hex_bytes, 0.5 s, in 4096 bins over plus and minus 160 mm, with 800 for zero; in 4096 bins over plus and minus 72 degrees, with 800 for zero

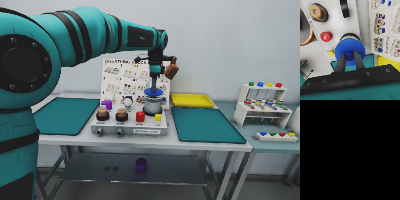R 29 258 705, 0 100 0, -1 0 100, 25. Camera 436, 2 41 91, 100 -4 0

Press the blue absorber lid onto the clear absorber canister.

7EF7EF8BB800800801CA0
